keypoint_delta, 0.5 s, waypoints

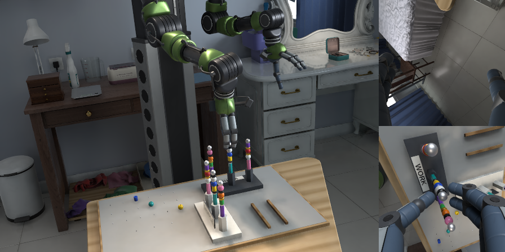R 75 500 1107, 3 97 -23, 13 -23 -96, 19, tips 0 -18 146, 12 17 147, -12 18 147. L 358 424 1516, 38 76 -53, -40 65 64, 126, tips 0 75 145, 12 -74 147, -12 -74 147. Base. Camera 670, -3 37 93, 100 9 0

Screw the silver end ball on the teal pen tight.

R475499475513499516578500578t500500500i500500500m500500500 L500500500500500500500500500
